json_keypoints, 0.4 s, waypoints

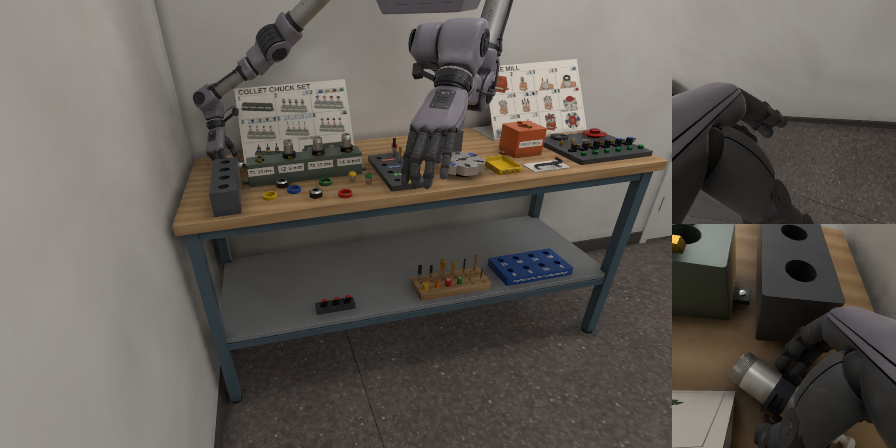R 298 -603 847, -30 21 -93, 90 38 -20, 54, tips 15 12 124, 24 81 125, 5 81 125, -11 40 66, -27 38 59. L 569 255 1086, 0 0 -100, -100 0 0, 96, tips 15 12 123, 26 -105 124, 5 -106 125, -16 -106 122, -40 -102 103. Base. Camera 1202 515 1357, -70 -51 -49, -57 82 -5
{"right": {"points": [333.9, -627.7, 958.6, 264.8, -616.6, 854.4, 331.2, -588.6, 839.4], "thumb": [15.2, 12.2, 124.0], "index": [23.5, 80.6, 125.3], "middle": [5.0, 81.0, 125.3], "ring": [-11.3, 40.3, 65.9], "little": [-27.0, 37.6, 59.3]}, "left": {"points": [568.8, 254.9, 1205.7, 510.8, 254.9, 1085.7, 626.8, 254.9, 1085.7], "thumb": [15.0, 12.0, 123.1], "index": [25.9, -105.4, 124.4], "middle": [5.0, -106.2, 125.3], "ring": [-16.1, -106.3, 121.7], "little": [-39.7, -102.0, 103.2]}, "base": [0.0, 0.0, 0.000]}

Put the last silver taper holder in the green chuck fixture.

{"right": {"points": [334.1, -627.5, 958.6, 269.4, -614.6, 853.4, 327.1, -590.3, 840.3], "thumb": [15.2, 17.2, 124.0], "index": [23.5, 75.4, 125.3], "middle": [5.0, 75.9, 125.3], "ring": [-11.5, 40.3, 66.0], "little": [-27.5, 38.3, 58.7]}, "left": {"points": [568.8, 254.9, 1205.4, 510.8, 255.0, 1085.5, 626.8, 254.9, 1085.4]}}
